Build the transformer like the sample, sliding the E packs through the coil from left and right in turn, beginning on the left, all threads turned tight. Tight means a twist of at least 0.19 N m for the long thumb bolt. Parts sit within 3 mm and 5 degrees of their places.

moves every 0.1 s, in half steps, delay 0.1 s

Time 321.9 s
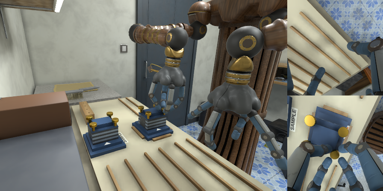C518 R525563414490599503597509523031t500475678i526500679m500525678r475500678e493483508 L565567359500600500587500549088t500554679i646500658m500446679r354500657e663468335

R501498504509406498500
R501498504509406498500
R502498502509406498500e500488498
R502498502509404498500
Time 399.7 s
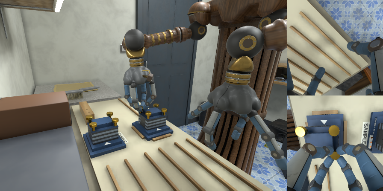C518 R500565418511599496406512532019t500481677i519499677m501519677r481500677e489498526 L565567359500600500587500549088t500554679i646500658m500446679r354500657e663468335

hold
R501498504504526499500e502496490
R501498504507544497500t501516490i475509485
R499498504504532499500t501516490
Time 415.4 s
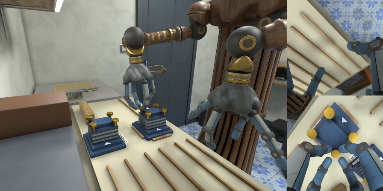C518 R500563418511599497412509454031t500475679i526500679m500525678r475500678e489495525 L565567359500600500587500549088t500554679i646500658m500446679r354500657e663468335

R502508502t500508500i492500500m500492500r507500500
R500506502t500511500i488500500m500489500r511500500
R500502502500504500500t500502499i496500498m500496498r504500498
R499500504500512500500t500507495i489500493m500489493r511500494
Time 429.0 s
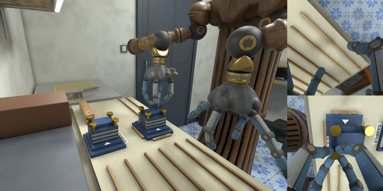C518 R518565428497599489404500529018t500481677i519495678m505519677r481501677e488503535 L565567359500600500587500549088t500554679i646500658m500446679r354500657e663468335

R499498504498526498500t501515491i476516484m486478486
Rt501515491i475517484r521487487
hold
R499498504500504500500t501515491i475518484r521486487
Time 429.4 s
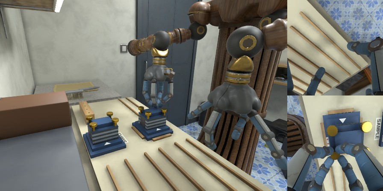C518 R518565428496599489408501538018t500481677i519496678m504519677r481501677e488505535 L565567359500600500587500549088t500554679i646500658m500446679r354500657e663468335

Rt501515491m486478486
Rt501508496i486507492m496488494r511496494
R499496504500500500500t500499500i500499500m500499500r501500500
R499494504500496500500i501499500m500501500r499500500
R500492502500494502500t500499500i501500500m499502500r498500500
R502484502502486500500t500499499i501501499m499502499r498500499
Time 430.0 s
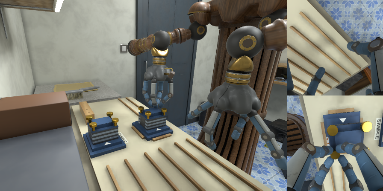C518 R517564428497599489407501536022t500478678i521495679m504520678r480502677e488504535 L565567359500600500587500549088t500554679i646500658m500446679r354500657e663468335

R502470500508470500500
R496466489512460500500e497456463
R488472469512458500500t500498501i503502501m498503501r498499501e502456445
R481482452513458498500t500497502i503503501m497503502r497499502e511468433
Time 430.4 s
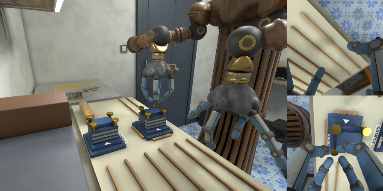C518 R516559426498600494401499513025t500478677i522496678m503522677r478502676e488496528 L565567359500600500587500549088t500554679i646500658m500446679r354500657e663468335

R478492443513458496500i503503501r497499502e516470426
R477496441511456496500i502502501m498502501
R475496440509456496500t500499500r498499501
R476502444509458496500i501501500
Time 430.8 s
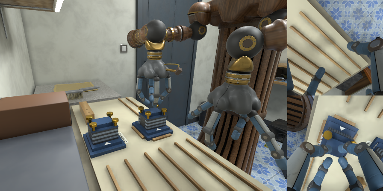C518 R511557413502600504402503479030t500475679i525499679m500525679r476501678e493491511 L565567359500600500587500549088t500554679i646500658m500446679r354500657e663468335

R481510452509458496500
R486518467507466497500
R494526487502484498500
R500522502
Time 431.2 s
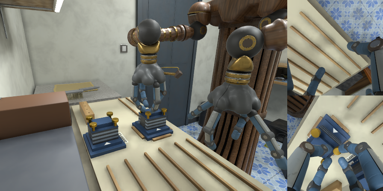C518 R508560403504599512411509454031t500475679i526500679m500525679r475500679e498491500 L565567359500600500587500549088t500554679i646500658m500446679r354500657e663468335

hold
R501500504
hold
hold
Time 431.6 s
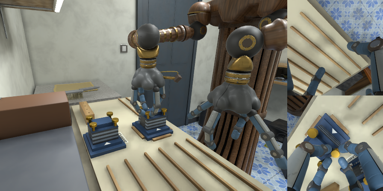C518 R508563404504599511412508454031t500475679i526500679m500525679r475500679e498492500 L565567359500600500587500549088t500554679i646500658m500446679r354500657e663468335

hold
hold
hold
R501500504
hold
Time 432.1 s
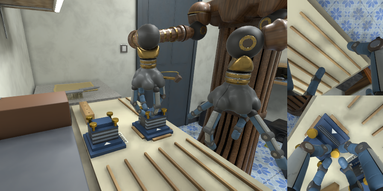C518 R508563404504599511411508454031t500475679i526500679m500525679r475500679e498492501 L565567359500600500587500549088t500554679i646500658m500446679r354500657e663468335

hold
hold
R499502504
R499506504t500502500i497500500m500497500r503500500e503498493
R499506504t500508500i492500500m500492500r508500500
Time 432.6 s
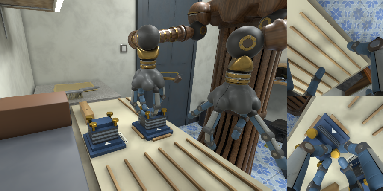C518 R507564404504599511411508454029t500476679i524500679m500524679r476500679e498492501 L565567359500600500587500549088t500554679i646500658m500446679r354500657e663468335

R502504502i493500500m500494500r507500500
R502502502500504502500t500505497i492500496m500492496r508500496
R502500502502512502500t500509494i485500491m500485491r515500491
R502500502501538504500t500516490i476500485m500477485r523500485
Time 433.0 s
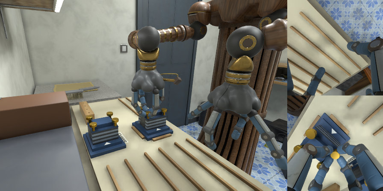C518 R507565404503599512410508458020t500480678i520499678m500519678r481500678e498492500 L565567359500600500587500549088t500554679i646500658m500446679r354500657e663468335

R502498502501560506500i476501485
R502498502501544506500t500517490m498477485r523498485e503498494
Rt500516490i476505485r523496486
R502496502500504500500i476507485m495477486r522494486
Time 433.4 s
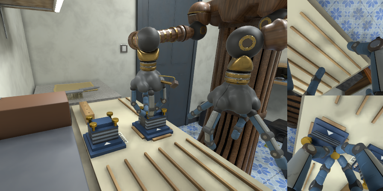C518 R507565404503599512401504486019t500481677i520496678m503519677r482503677e498492500 L565567359500600500587500549088t500554679i646500658m500446679r354500657e663468335

Rr522493486
hold
R502496502500504502500
R502496502501524504500i476508485m494477486r522492486
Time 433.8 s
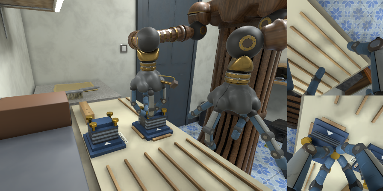C518 R507565404503599511401505487018t500481677i520496677m503519677r482503677e498492501 L565567359500600500587500549088t500554679i646500658m500446679r354500657e663468335

R500496502501540504500
R500496502502530502500i476510485m492477486r522490486
R500496502500514502500
R500496502500504502500i477513485m489478486r522487486
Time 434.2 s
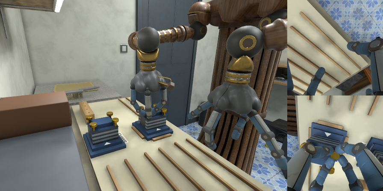C518 R507565404503599511400503506018t500481677i519495677m505518677r482505677e498493501 L565567359500600500587500549088t500554679i646500658m500446679r354500657e663468335

hold
Rt500512493i482506489m496483490r518494489
R500496502500500500500t500504498i494504497m497494497r506496497
R500494502500496500500t500499500i501500500m500501500r499500500
R502492502500494500500t500499500r499500500
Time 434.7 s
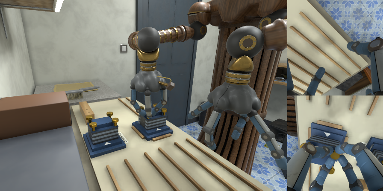C518 R507565404503599512400503504021t500479678i520494677m505519677r480505678e498493500 L565567359500600500587500549088t500554679i646500658m500446679r354500657e663468335

R501488504498490500500t500499500i502501500m500502500r499500500
R503476505498482502500t500499499r499500499
R507464507495474505500
R525468517495468507500t500499500i502501500m499502500r497499500e489476514
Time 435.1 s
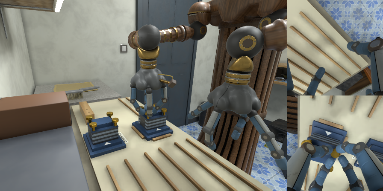C518 R507561404501599510400502494024t500478678i521495677m505521677r479505677e497491502 L565567359500600500587500549088t500554679i646500658m500446679r354500657e663468335

R544478527497468507500t500498501i503503501m497503501r497497501
R557488533497468507500t500498501i503503501m496504501r497496501
R561496534497468507500t500498501i502503501m497503501r497497501
R557506533499468506500i502502501m498502501r498498501e496504509
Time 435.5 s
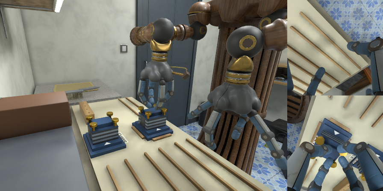C518 R517557409493600506405495470029t500476678i524498678m502524678r476501678e494489507 L565567359500600500587500549088t500554679i646500658m500446679r354500657e663468335

R548516527499470506500e497500507
R529522518499482504500
R511524508
R502516502
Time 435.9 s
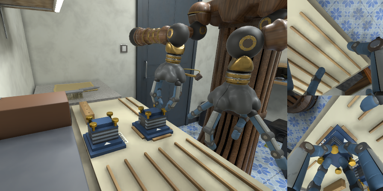C518 R525562414488599503412491453031t500475679i525500679m500525679r475500679e494490508 L565567359500600500587500549088t500554679i646500658m500446679r354500657e663468335

hold
hold
R501498504
hold
R501504504
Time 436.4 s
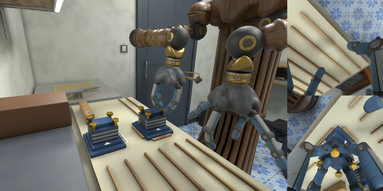C518 R525563414488599503412491454031t500475679i525500679m500525679r475500679e494490508 L565567359500600500587500549088t500554679i646500658m500446679r354500657e663468335

R501508504t500502500i497500500m500497500r502500500
R501508504t500508500i492500500m500492500r508500500
R502504502t500507500i493500500m500494500r507500500
R502502502498504500500t500504497i493500496m500493496r507500496
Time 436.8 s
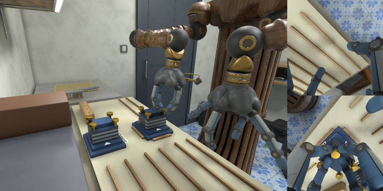C518 R525565414488599503412491454023t500479679i522500680m500521679r478500679e494491508 L565567359500600500587500549088t500554679i646500658m500446679r354500657e663468335

R499502504498512500500t500509493i484500489m500484489r514500490
R499500504496538501500t500516489i475500483m500475483r522500484
R502498502493560503500t500514492i477501486m500479487r518500489e505514495
R502496502496544501500t500512493i480503488m498482490r515499491
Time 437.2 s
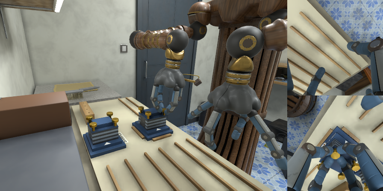C518 R525565414488599503404490473019t500481677i521497677m502519677r482502676e494494509 L565567359500600500587500549088t500554679i646500658m500446679r354500657e663468335

R502496502498516500500t500510494i482505490m496485491r512496493
Rt500512493i479507488m494482490r515495492
Rt500514492i477507486m494479488r517494490
Rt500515491i476508485m493478486r519493488
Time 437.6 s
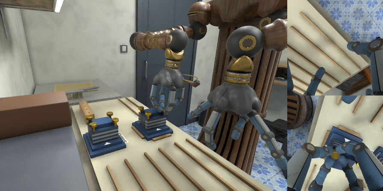C518 R525565414489599503402490485019t500481677i520496677m504519677r482503676e494494509 L565567359500600500587500549088t500554679i646500658m500446679r354500657e663468335

hold
Ri476508485
R502494502
Ri476509485m493478487r519492489
hold
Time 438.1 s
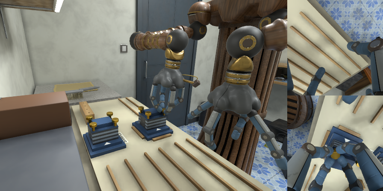C518 R525565414489599503402490485019t500481677i520497677m503519677r482502676e494494509 L565567359500600500587500549088t500554679i646500658m500446679r354500657e663468335

hold
R502494502498516502500t501515491i476510485m492478487r519491488
R502494502496528501500
R502494502498522502500
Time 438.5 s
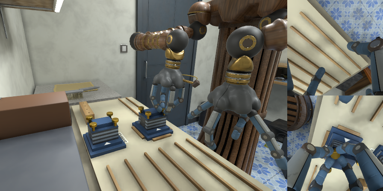C518 R525565414489599503401489495019t500481677i520497677m503519677r482502676e495495509 L565567359500600500587500549088t500554679i646500658m500446679r354500657e663468335

Rt501515491i476511485m491478486r519489488
hold
hold
R502494502496516501500t501515491i476512484m491478486r519489488e500498498
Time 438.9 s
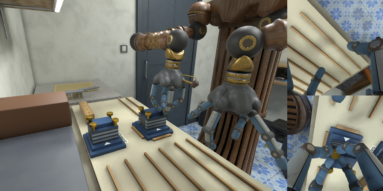C518 R525565414489599504401489498019t500481677i520497677m503519677r482502676e495495508 L565567359500600500587500549088t500554679i646500658m500446679r354500657e663468335

R502494502496528501500
R502494502498522502500
Rt501515491i476513484m489478486r518487488
hold
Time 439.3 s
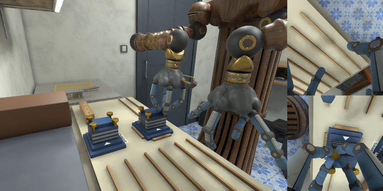C518 R525565414489599504401488510019t500481677i520497677m503519677r482503677e495496508 L565567359500600500587500549088t500554679i646500658m500446679r354500657e663468335

Rt501515491i476514485r519486488
hold
Rt501515491i477515485m488478486r519485487
R501494504t501515491
Rt501515491r520484487
Rt501515491i477515485
Rt501515491i478509486m488477485r519494488
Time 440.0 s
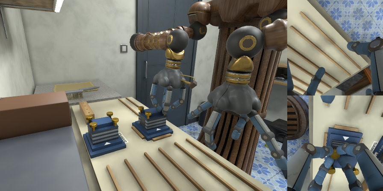C518 R525565413489599503401488510019t500481677i518506676m502519677r483490675e495496508 L565567359500600500587500549088t500554679i646500658m500446679r354500657e663468335

Rt501515491i483496490r514508492
R500494508t501516491i487491493m491476484r513512493
R500494508500500500500t501508496i493496497m496487493r507504497
R500492508500498500500t500500499i500501500m501500500r500499500
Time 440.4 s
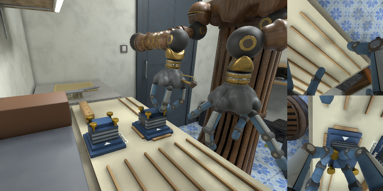C518 R525565413489599503401488511019t500481677i514511674m500519677r485487674e495496509 L565567359500600500587500549088t500554679i646500658m500446679r354500657e663468335

R500492508500496500500t500499500i500501500m500501500r499499500
R501492506502492500500t500499500i501501499m500502500
R501492504504478501500t500500499r499500499
R502494502506454499500e499482494
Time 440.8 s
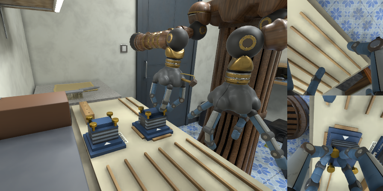C518 R525563414488599503401488505024t500478678i516512674m500521678r483486675e495495509 L565567359500600500587500549088t500554679i646500658m500446679r354500657e663468335

R502494502507436497500
R502492502507430497500t500499501i504496502m500502500r496505502
R502494502507446497500t500498501i505493503m500503500r495508503e501486494
R501498504504474499500t500497502i507492504m500503501r494510504
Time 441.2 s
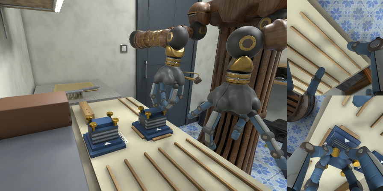C518 R525562414489599503409491459025t500478677i518510675m500523678r481488675e494491508 L565567359500600500587500549088t500554679i646500658m500446679r354500657e663468335

Ri506493503r495508503
R502498502t500498501i504495502r496505502
Rr498503501
hold
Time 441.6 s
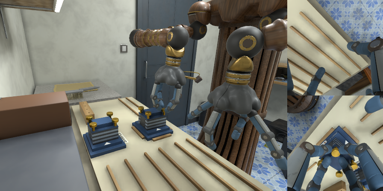C518 R525562414489599504412492453031t500475679i524501678m500525679r475498678e494490508 L565567359500600500587500549088t500554679i646500658m500446679r354500657e663468335

Ri501499500r499501500
R500502502r499501500
Rm500501500
hold
hold
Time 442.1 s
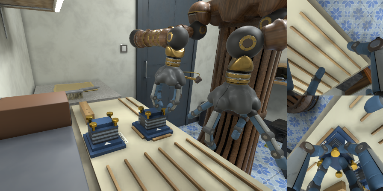C518 R525563414489599504412492453031t500475679i525500678m500526679r474500679e494491508 L565567359500600500587500549088t500554679i646500658m500446679r354500657e663468335

R501502504
R501508504t500503500i498500500m500497500r502500500
R502508502t500508500i492500500m500492500r508500500
R502506502t500511500i489500500m500488500r512500500
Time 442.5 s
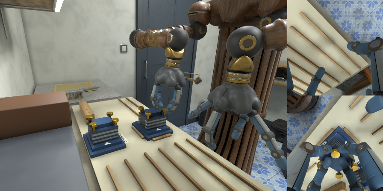C518 R525564414489599504412492454026t500478679i523500679m500523679r476500679e494492508 L565567359500600500587500549088t500554679i646500658m500446679r354500657e663468335

R502502502498504500500t500504498i493500497m500493497r508500497
R499502504498512502500t500509494i486500491m500486491r513500492
R499502504496538501500t500515488i477500483m500477483r522500484e503508496
R502500502493560503500t500512492i481501488m499483489r516500489
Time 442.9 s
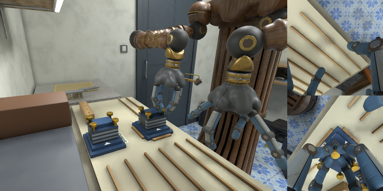C518 R525565414489599503406490466019t500481678i521499678m502520678r482501678e494493508 L565567359500600500587500549088t500554679i646500658m500446679r354500657e663468335

R502498502494546501500t500513493i480502488m498481489r516498490
Rt500515492i477505487m495480488r518496489
Rt500513493i480506489m494482490r516494491
R500498502500500502500t500514492i478506487m494479488r518494489
